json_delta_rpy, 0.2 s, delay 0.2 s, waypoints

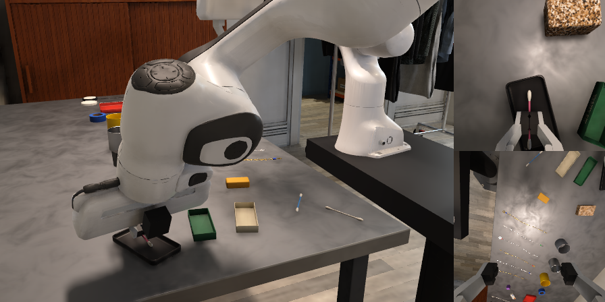R 504 -196 295, 1 3 -100, 95 31 2, 80. L 767 53 34, 10 -42 -90, -97 -25 0, 1. Camera 825 639 367, -31 -89 -34, -94 33 -1

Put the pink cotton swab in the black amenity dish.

{"right": {"position": {"x": 0.0, "y": 0.1, "z": 0.0}}, "left": {"position": {"x": -0.3, "y": -0.3, "z": 0.4}, "rotation": {"roll": 0.0, "pitch": -0.1, "yaw": -0.3}, "grip": 0.00}}
